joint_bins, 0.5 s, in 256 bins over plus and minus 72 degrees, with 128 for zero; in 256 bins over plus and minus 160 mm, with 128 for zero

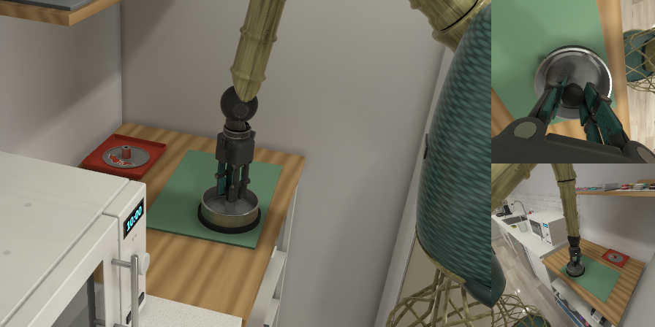R joints 129 -3 6 120 165 10 143, 608 -153 87, 0 0 -100, -85 53 0, 33. Torso joints 817. Base. Camera 311 1070 860, 19 -85 -48, -96 -26 8

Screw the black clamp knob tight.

127 134 132 128 90 130 100 141 128 128 128 128
